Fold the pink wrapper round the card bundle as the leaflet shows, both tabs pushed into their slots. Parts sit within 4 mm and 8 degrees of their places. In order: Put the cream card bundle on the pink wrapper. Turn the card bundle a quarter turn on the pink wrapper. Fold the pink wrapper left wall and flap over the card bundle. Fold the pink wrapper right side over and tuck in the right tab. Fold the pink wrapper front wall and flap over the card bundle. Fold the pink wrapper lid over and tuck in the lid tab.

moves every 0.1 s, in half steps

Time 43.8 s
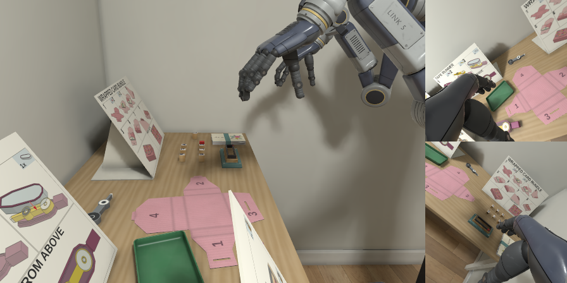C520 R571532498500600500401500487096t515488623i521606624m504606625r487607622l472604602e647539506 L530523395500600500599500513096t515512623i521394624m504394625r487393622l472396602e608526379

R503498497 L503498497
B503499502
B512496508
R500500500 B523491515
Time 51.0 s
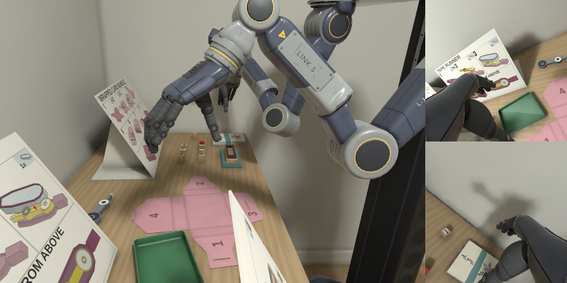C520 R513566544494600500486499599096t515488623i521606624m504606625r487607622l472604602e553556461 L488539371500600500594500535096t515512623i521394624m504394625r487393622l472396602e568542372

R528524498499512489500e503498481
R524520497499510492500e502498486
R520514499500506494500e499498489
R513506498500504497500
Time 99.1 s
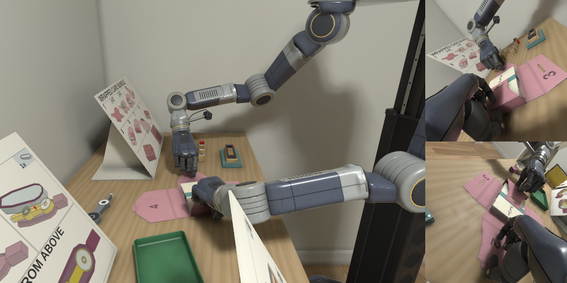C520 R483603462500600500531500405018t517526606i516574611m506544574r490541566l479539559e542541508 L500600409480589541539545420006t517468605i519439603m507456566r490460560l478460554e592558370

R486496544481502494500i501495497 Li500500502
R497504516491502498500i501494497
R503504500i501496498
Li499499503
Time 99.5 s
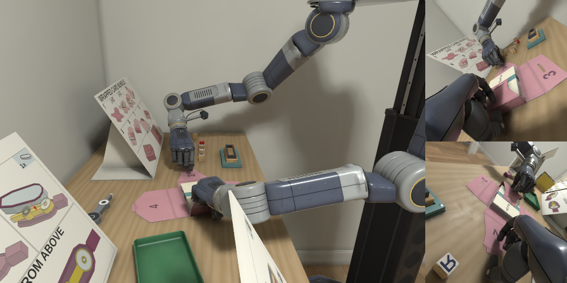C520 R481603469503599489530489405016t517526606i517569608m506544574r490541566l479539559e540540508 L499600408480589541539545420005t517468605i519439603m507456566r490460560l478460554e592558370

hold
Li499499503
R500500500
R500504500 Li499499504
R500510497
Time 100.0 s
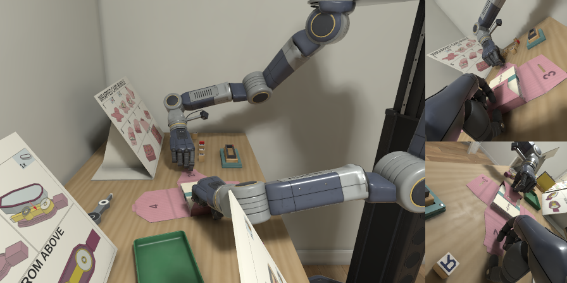C520 R480603469503599489530489405015t517526606i517568608m506544574r490541566l479539559e540539508 L500600408480589541539545420005t517467605i519439604m507456566r490460560l478460554e592558370

R502510494
R503504490e496498502
R503502490 Li499498503
R505502491t500501500
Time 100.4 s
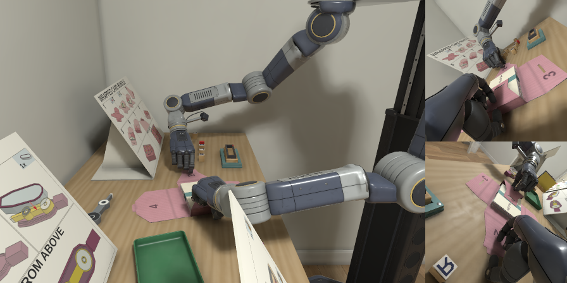C520 R481604468503599490530489405016t517525606i517568608m506544574r490541566l479539559e540539508 L500599408480589541539546420005t517468605i518439605m507456566r490460560l478460554e592558370

R504498493
R504496495
R504492495t501503500 Li499497504
R504492495 Lt500499499
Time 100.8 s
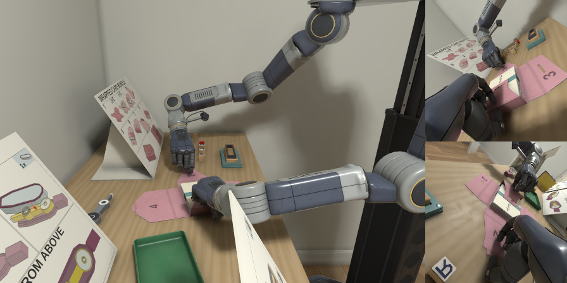C520 R481604467503599490530489405016t517524607i517568608m506544574r490541566l479539559e540539509 L500599408480589541539545420005t517468605i518439604m507456566r490460560l478460554e592558370

R503494500498500499500t501504499
R500496506496500499500
R499502507496500499500t501504498
R500508503496500499500
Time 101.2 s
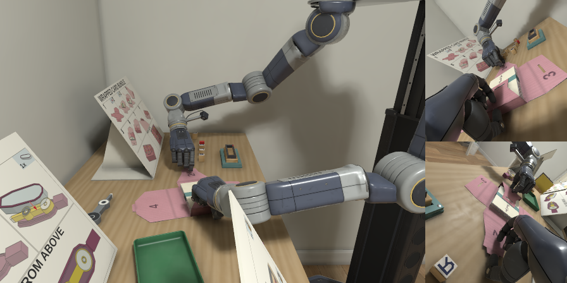C520 R481603468504599487530487406013t518528606i517568608m506544574r490541566l479539559e540539509 L500599408480589541539546420005t517467605i518439605m507456566r490460560l478460554e592558370

R502508501t500500499
Rt499498501 Li499497504
hold
hold
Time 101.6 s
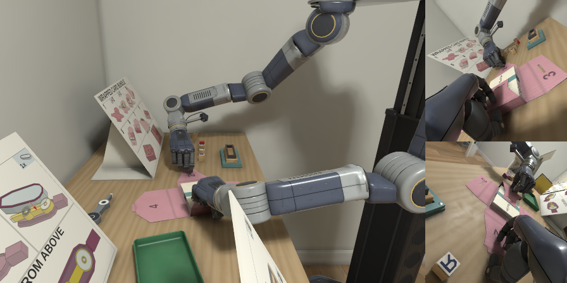C520 R481604468504599486530485406014t517527606i517568608m506544574r490541566l479539559e540539508 L500599408480589541539546420005t517467605i518439605m507456566r490460560l478460554e592558370

R501500498t500498501 Lt499499499
R502500494
R504500493
R504502493 Li499497503
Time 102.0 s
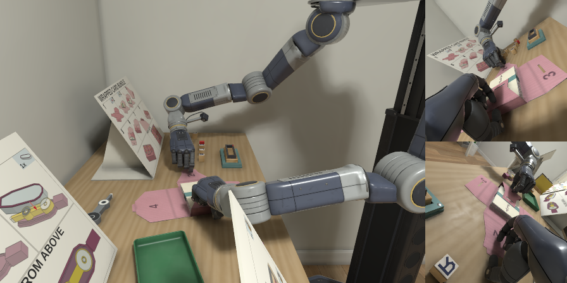C520 R481604468504599486530486406016t517525607i517568608m506544574r490541566l479539559e540539508 L500599408480589541539546420005t517467604i518439605m507456566r490460560l478460554e592558370

R504502493507500501500 Lt500499500
R504502493516500503500 Li499497503
R504502493519498506500t500501499
R504500493520498507500
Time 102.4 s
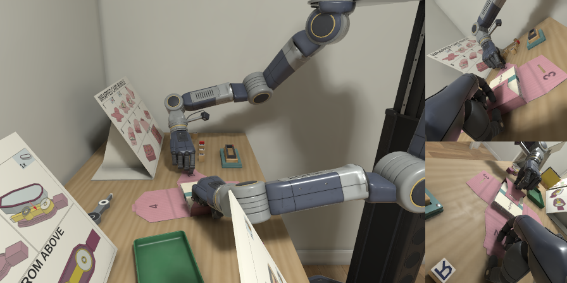C520 R481604467501600496530496405016t517525607i517568608m506544574r490541566l479539559e541540509 L500599408480589541539546420005t517466604i518438605m507456566r490460560l478460554e592558370

R504498493519500506500t499502499 Lt500501500
R504498493516500506500i500499500
R504498493515500505500 Lt501501500
R505498491510500503500t499504498 Li499499503
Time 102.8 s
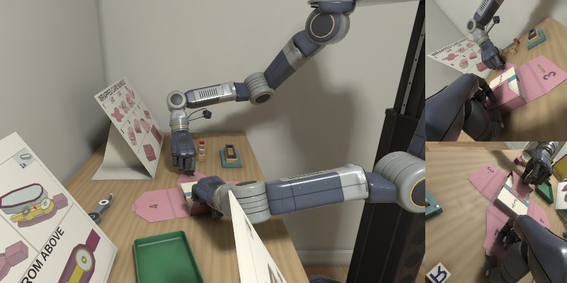C520 R481604467497600509530509405016t517524607i517567608m506544574r490541566l479539559e542540510 L499599409480589541539546420006t517467604i518438605m507456566r490460560l478460554e592558370

R505498488506500502500 L503508500
R506500487504500501500t499505498
R506502487500500500500
R506504487496498499500t500505498
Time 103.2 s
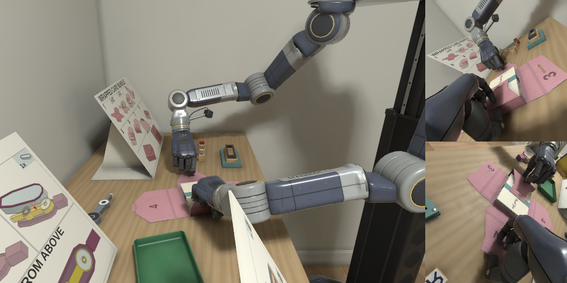C520 R481603466496599512529513405014t517527605i517567608m506544574r490541566l479539559e542540510 L500599408480589541539546420006t518467604i518438605m507456566r490460560l478460554e592558370

R503504490493498496500
R502502494488500495500t500501500 Li499499502
R501502498485500495500i500501500
R502502501483500496500t500499501
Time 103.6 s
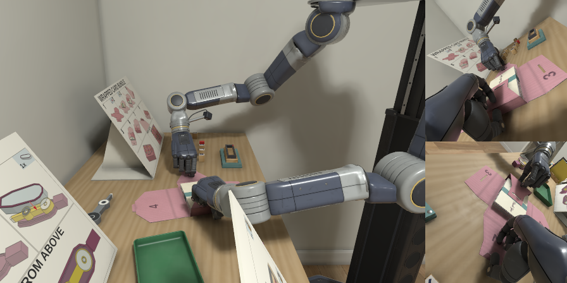C520 R482604464499600504530504405011t517530605i517567608m506544574r490541566l479539559e542541508 L499599408480589541539546420006t518467604i518438605m507456566r490460560l478460554e592558370

R502498501496500499500e496494505
R500492503510500503500t501497502
R498488509506500502500 Li499499502
R497488513493500496500t501497502
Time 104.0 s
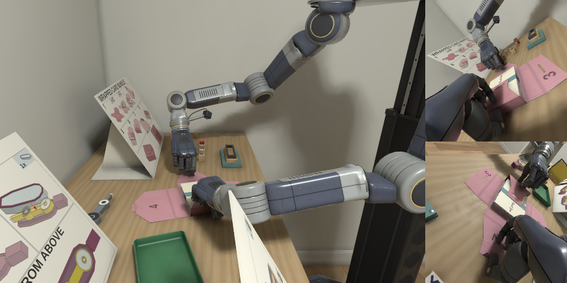C520 R481603465499600504530504405013t517528606i517568608m506544574r490541566l479539559e542540510 L499599408480589541539546420006t518467604i518438605m507456566r490460560l478460554e592558370

R487492512480500493500t500498501
R476496506475500492500
R476500498484500494500
R481504492t500500499 Li499500502
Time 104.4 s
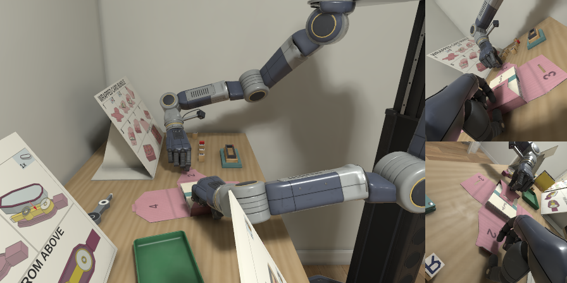C520 R477602466504599489530489405015t517526607i517568608m506544574r490541566l479539559e536537507 L499599408480589541539545420005t518467604i518438605m507456566r490460560l478460554e592558370

R491504492 Lt499500500
hold
hold
R503498500
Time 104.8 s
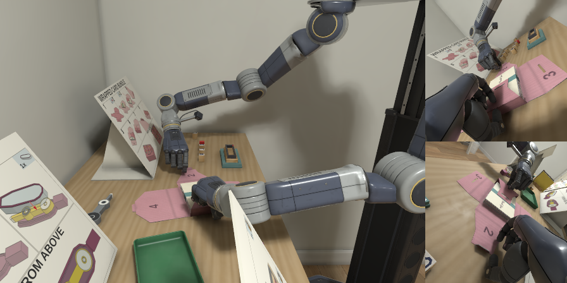C520 R476602465504599489530489405015t518526606i517568608m506544574r490541566l479539559e535536505 L499599408480589541539545420005t517467604i518439605m507456566r490460560l478460554e592558370

hold
R503500500 Lt500499501i499499503
R504506498
R503512497
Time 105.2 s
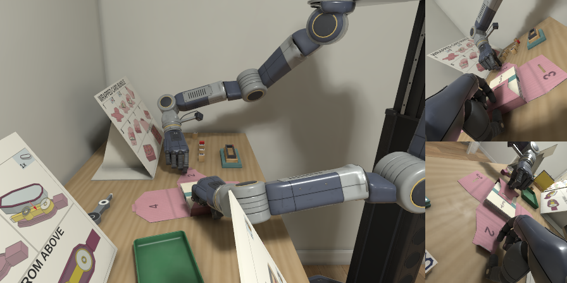C520 R476603465504599489530489405015t518526606i517568608m506544574r490541566l479539559e535537505 L499599408480589541539546420005t517467605i518439605m507456566r490460560l478460554e592558370

R504510493
R503502490 Lt500500499
R506502490
R505500491
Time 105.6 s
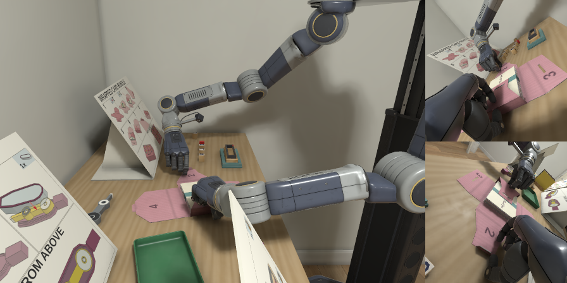C520 R476604464503599490530489405015t517525606i517568608m506544574r490541566l479539559e535537505 L499599408480589541539545420005t517467605i518439605m507456566r490460560l478460554e592558370

R505498491
R505494491
R505486491t499502500
R505478491 Li499498502
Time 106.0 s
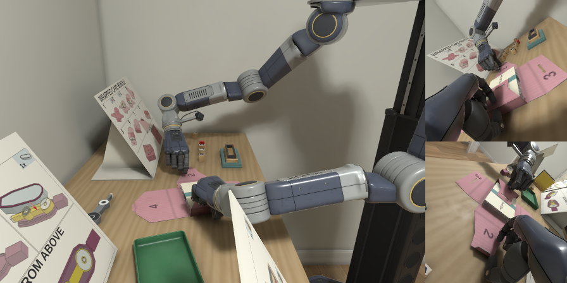C520 R477602463504599490530489405017t517524608i517568608m506544574r490541566l479539559e536538505 L499599408480589541539546420005t517468605i518439605m507456566r490460560l478460554e592558370

R506474490t499504499 Lt501499499
R506472487
R507472485t500505498
R507474485t500506497
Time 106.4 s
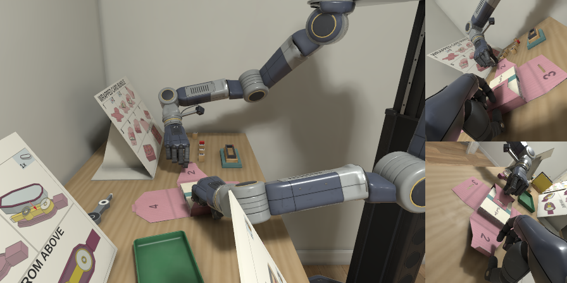C520 R477596462504599490530489405017t517524607i517568608m506544574r490541566l479539559e537538507 L499599408480589541539545420005t517467605i518438605m507456566r490460560l478460554e592558370

R507478482e502496507
R507480482t500506498
R507482482t501506498
R507484485497500500500t500502499i499503500 Li499499503
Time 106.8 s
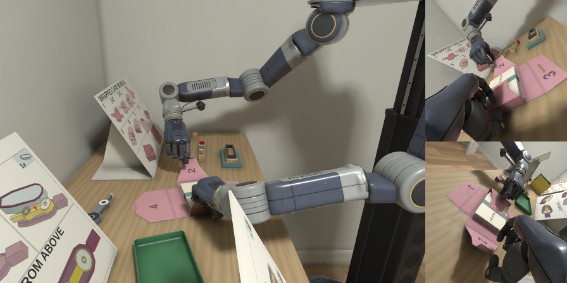C520 R478592459503599489530489405014t517526605i517568608m506544574r490541566l479539559e537537508 L499599408480589541539545420005t517467605i518438605m507456566r490460560l478460554e592558370

R502492501493500499500t500501500
R496504520488500495500t500499501
R492524530482500493500t500498501i500501500
R494542529480500493500t500497501
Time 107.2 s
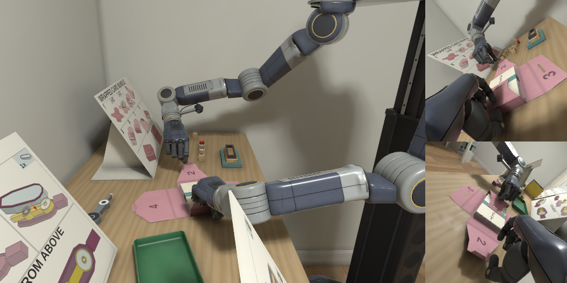C520 R477595463507597479529478407017t517525606i517571608m506544574r490541566l479539559e536536507 L499599408480589541539546420005t518467604i518438605m507456566r490460560l478460554e592558370

R497546516481500494500t500497501
R500540503483500496500
R505524491
R508508481 Lt499500500
